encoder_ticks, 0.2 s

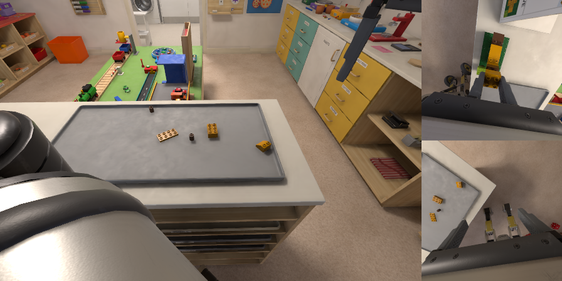R joints 125 10 -95 80 -56 97 -109, 404 8 317, 0 0 -100, 0 -100 0, 110. L joints 88 144 -77 80 -90 102 -114, -71 676 175, 0 0 -100, 77 64 0, 30. Torso joints 356. Base. Head 40 46. Camera 102 52 430, 53 45 -72, 64 -76 0
3469,2163,970,2959,1407,3156,805,110,3045,3682,1175,2955,1020,3208,753,30,356,0,0,2048,2505,2570

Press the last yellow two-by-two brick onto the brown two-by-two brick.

3469,2163,970,2959,1407,3156,805,110,3048,3683,1170,2957,1019,3204,753,0,356,0,0,2048,2503,2570
